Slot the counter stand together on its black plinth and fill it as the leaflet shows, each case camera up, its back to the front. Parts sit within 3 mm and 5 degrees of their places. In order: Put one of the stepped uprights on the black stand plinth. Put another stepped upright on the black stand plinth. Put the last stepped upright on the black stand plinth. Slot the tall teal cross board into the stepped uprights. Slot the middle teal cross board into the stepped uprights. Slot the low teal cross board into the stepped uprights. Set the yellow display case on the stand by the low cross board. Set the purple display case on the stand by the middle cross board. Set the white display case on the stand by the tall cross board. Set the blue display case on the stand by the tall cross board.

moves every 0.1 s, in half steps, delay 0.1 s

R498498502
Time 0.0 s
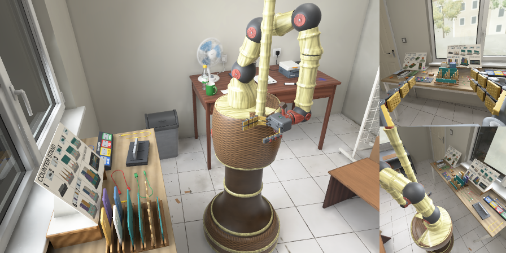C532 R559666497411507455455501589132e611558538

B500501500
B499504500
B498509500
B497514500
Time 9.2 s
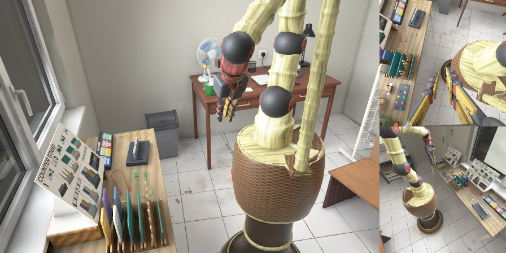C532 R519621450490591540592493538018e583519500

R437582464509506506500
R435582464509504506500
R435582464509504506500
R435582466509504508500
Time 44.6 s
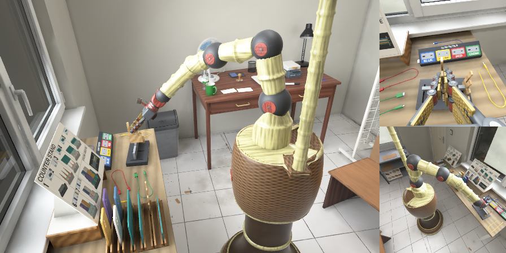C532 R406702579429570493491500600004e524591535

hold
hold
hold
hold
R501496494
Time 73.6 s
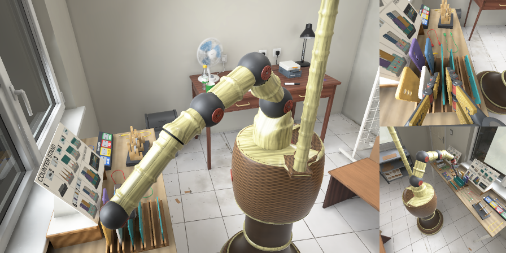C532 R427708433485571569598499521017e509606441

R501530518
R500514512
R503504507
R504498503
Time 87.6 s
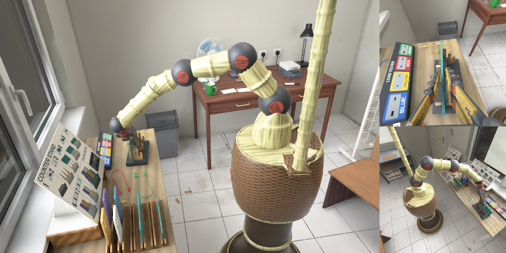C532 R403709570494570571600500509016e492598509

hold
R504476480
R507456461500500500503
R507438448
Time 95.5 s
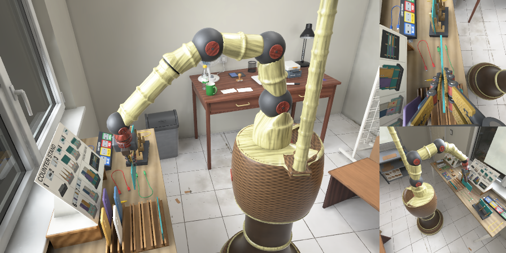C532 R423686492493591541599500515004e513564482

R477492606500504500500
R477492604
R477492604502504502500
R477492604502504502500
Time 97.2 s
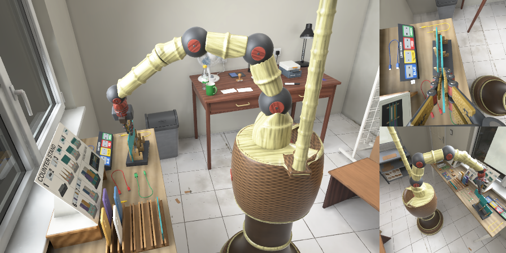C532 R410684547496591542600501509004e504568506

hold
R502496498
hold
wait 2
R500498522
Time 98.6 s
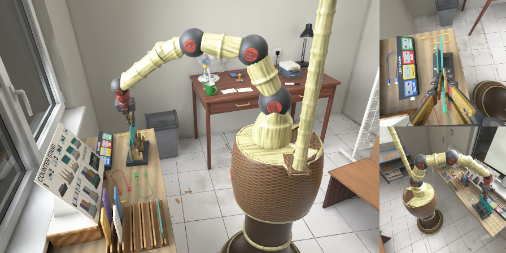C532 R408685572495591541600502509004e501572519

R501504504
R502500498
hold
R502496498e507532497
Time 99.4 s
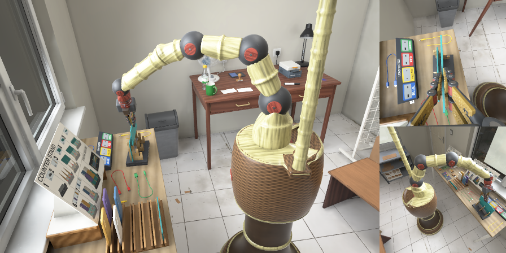C532 R408686573495591542600502509004e502575519

R504508499
R506522499502498500500
R504534499
R502538498
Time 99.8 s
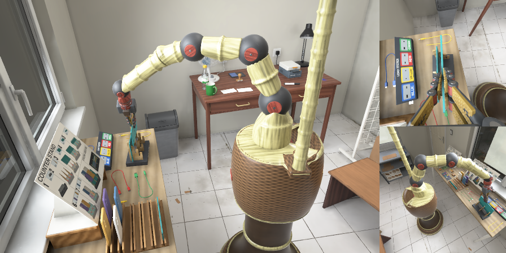C532 R408690573494590542600502510004e501577519

R500540498
R502536498
R502526498
R502514498
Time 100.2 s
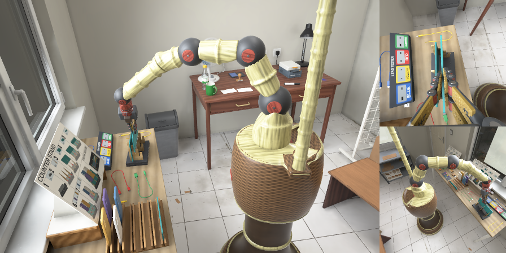C532 R408699573495590542600501510004e499582520

R502504498
hold
R502498500
hold
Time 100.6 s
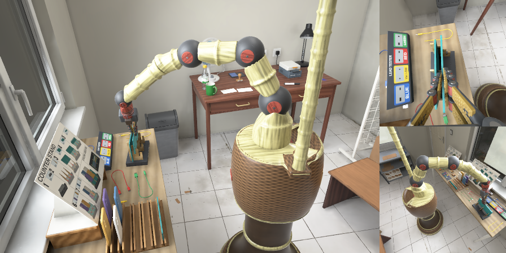C532 R408700573494590542600502510004e498582520

hold
hold
R502498498
R502500498
R502502498
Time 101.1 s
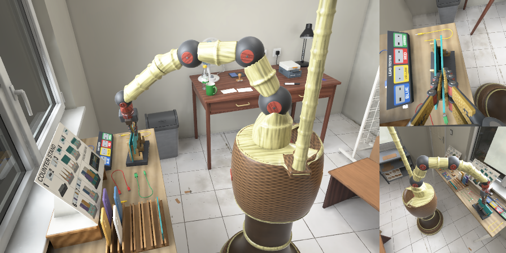C532 R408701573494590542600502510004e498583520

R502502498
R502502500
R502502500
R504504499
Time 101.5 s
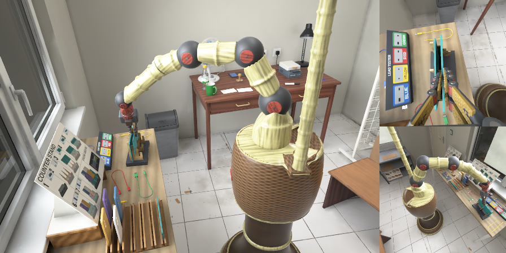C532 R408702573494590542600502510004e498583520

R504508499500500502500
R502496500500500500500
hold
hold
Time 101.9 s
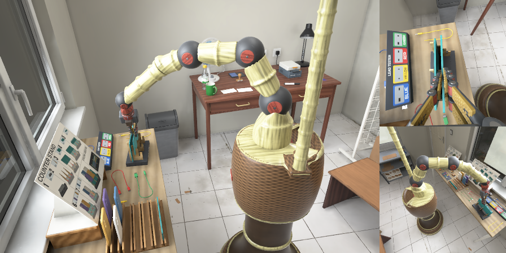C532 R408702573494590542600502510004e498583520

hold
hold
hold
R502494500500500502500
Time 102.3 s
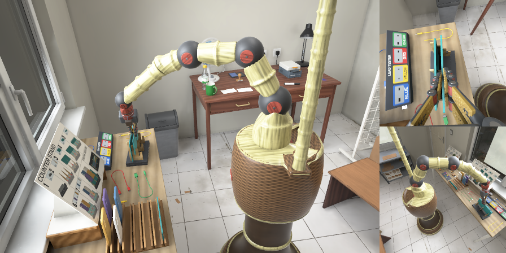C532 R408702573494590542600502510004e498583520

R502492500
R502490498
R502488498
hold
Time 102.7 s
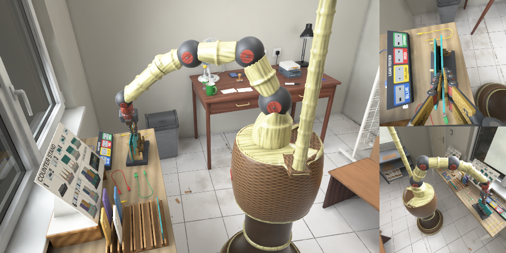C532 R408701573494591542599503510004e499582520

hold
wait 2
R502498502500500498500
hold
R502500502
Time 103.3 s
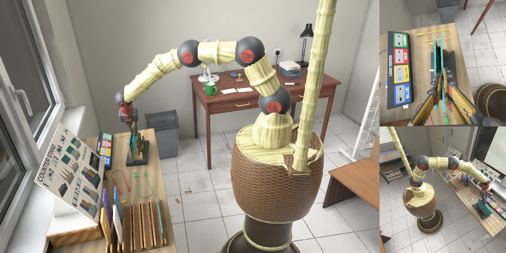C532 R408701573494591542600502510004e498583520

R502500502
R502500502
R502500502
R502502502
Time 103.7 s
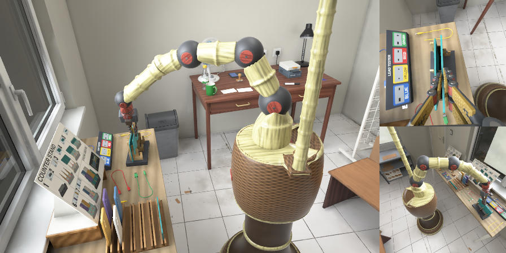C532 R408702573495591542600501510004e498583520

R502504502
R502496500500500500500
hold
hold
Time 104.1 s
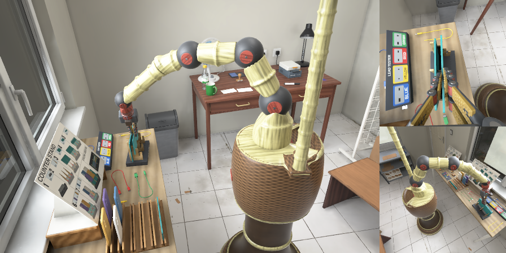C532 R408702573495591542600501510004e498583520

hold
hold
hold
R502494502
R502490502
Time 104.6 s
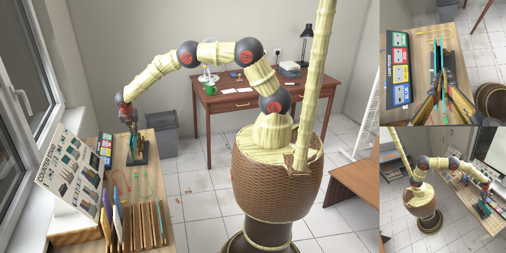C532 R408702573495591541600501510004e498583520

hold
hold
hold
hold
R502494498504502501500
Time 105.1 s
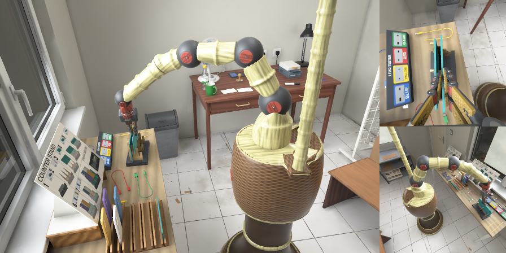C532 R408701574495591541600501510004e498583520

hold
R502496498
R502500498
R502502498
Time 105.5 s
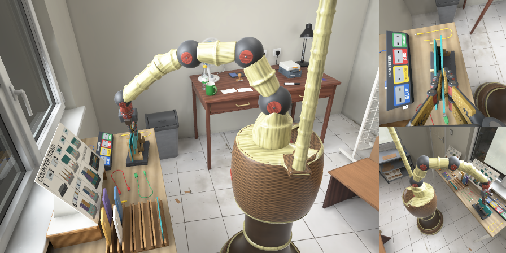C532 R408701573495591542600501509004e498583520

R502502498
R502502500
R502504500
R504504501
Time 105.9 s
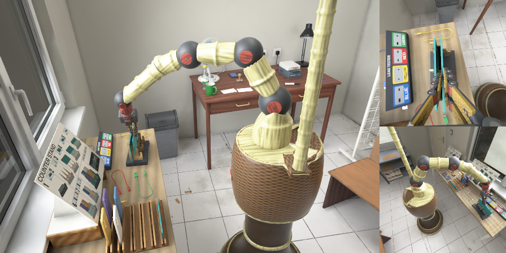C532 R408702573495591542600501509004e497584520

R504506501502500502500
R504506499
R504506499502500502500
R502506500
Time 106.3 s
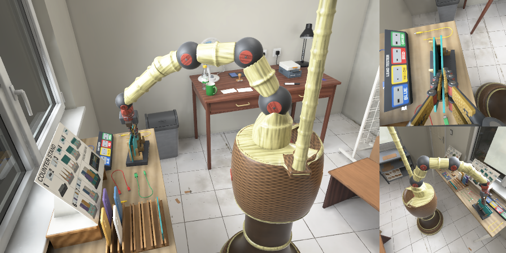C532 R408704573494590542600503509004e497584520

R502508500
R504506501502500502500
R504504501
hold
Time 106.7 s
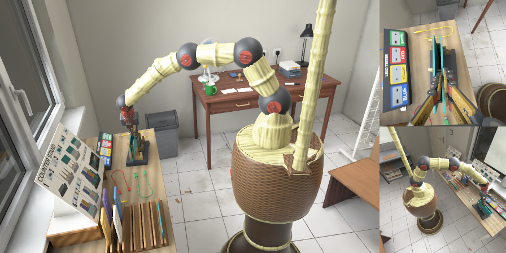C532 R408706573493590542600504509004e497585520

R502500500
hold
hold
R502498500500500500510
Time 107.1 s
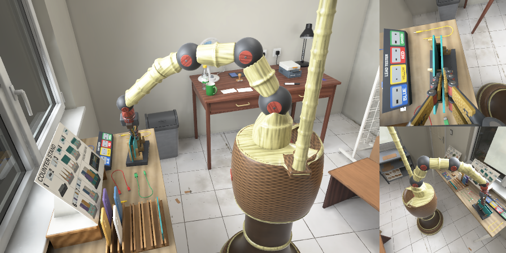C532 R408707573493590542600503509004e497585520

R502496500500500500507
hold
hold
hold
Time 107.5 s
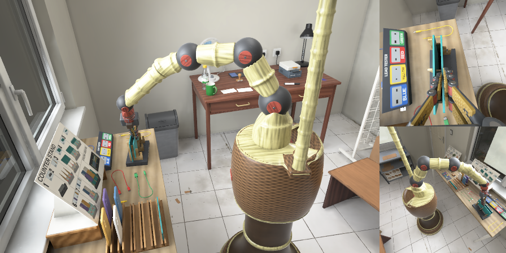C532 R408707574493591542600503509009e497585520

hold
hold
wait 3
R503496496
hold
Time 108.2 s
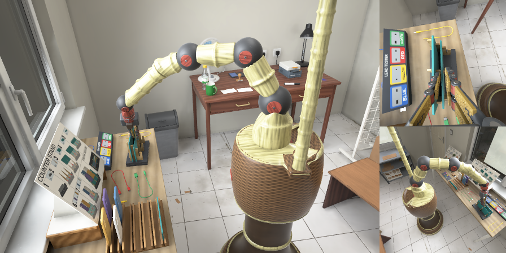C532 R408707573493590542600503509013e497585520

hold
hold
R506482499
R509464498500500502505
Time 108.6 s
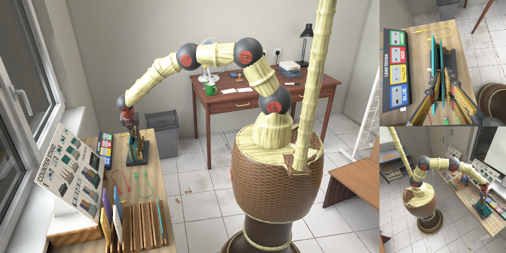C532 R409706573493590542600503509013e498585520

R510450490
R515450472
R523470443500498498500
R532494414
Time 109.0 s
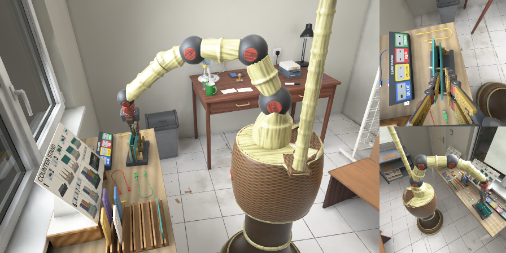C532 R411697567492590542599504510014e502577516

R536508401500498498500
R537508399500498498500
R538506401500496498500
R538508401
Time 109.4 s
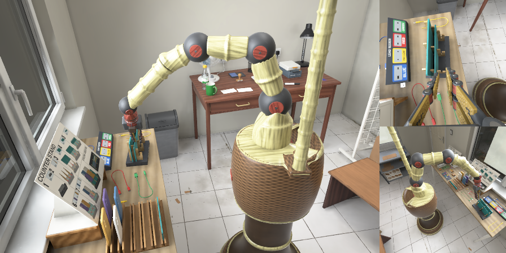C532 R419700546492590543599503512018e507572506

R538508401
R538508401498498498500
R536508401
R538508403498498498500
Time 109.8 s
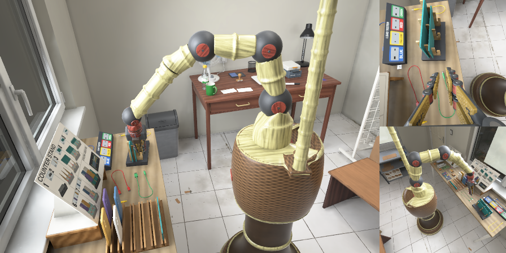C532 R426702524492590542599503513018e511570496

R538508403498496498500
R538508403
R538510403
R536508403498498500500
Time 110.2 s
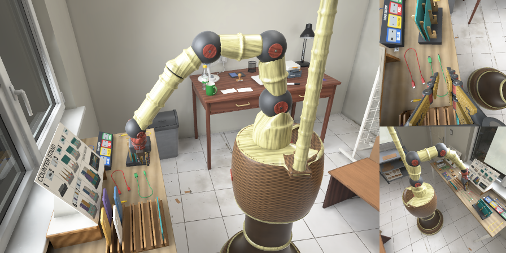C532 R434705503491590542599502515018e514569486

R536508403
R538508403500498498500
R538510403500496498500
R536510403498496498500
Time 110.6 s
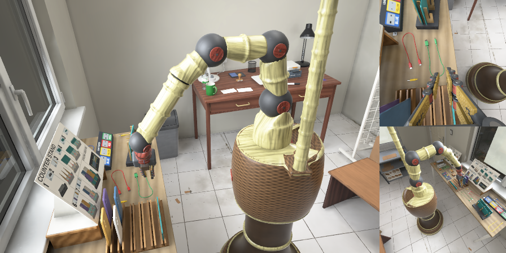C532 R442707482491590543598502518018e517569475

R538510405
R536508403498498498500
R536510403
R536516405498498500500
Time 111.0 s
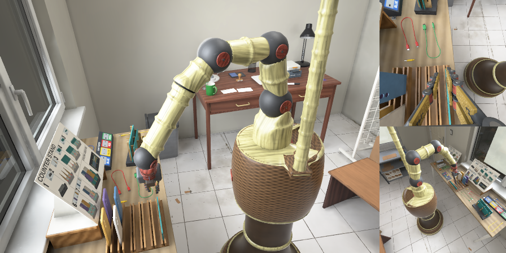C532 R449710460491590543598501519018e519571464

R535524407498498500500
R532528412498498500500
R526532434498498498500
R518534457
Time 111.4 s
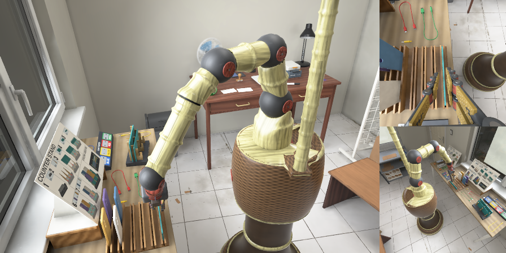C532 R456716442491590543598500521018e520576454

R510526479
R505516493
R502506500
Re511522508
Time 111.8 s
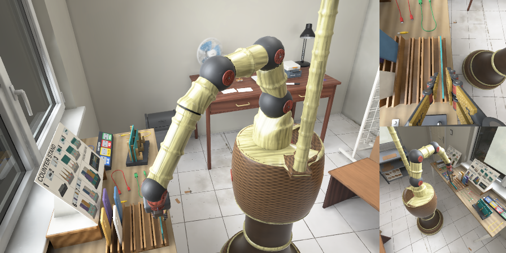C532 R457721439491590542598500521018e519579451

hold
hold
R500512512
R496528522
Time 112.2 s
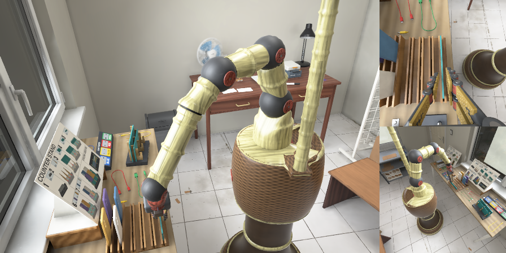C532 R457722439491590542598500521018e519581452

R495532526498498500500
R496522522
R499514514
R502508511
